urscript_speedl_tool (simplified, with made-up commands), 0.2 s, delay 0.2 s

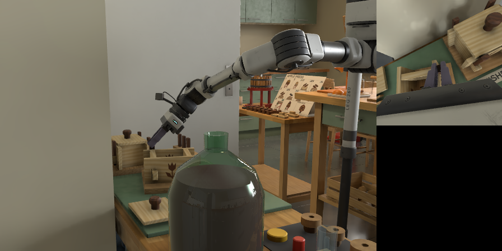R -124 301 1304, -68 73 -10, -15 0 99, 9. Base. Camera 432, 0 18 98, 100 1 0

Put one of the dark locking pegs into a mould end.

speedl(in_tool([0.002, 0.000, -0.001, 0.00, 0.00, 0.00]), a=5)
rq_move(199)
set_base([0.000, 0.000, 0.00])
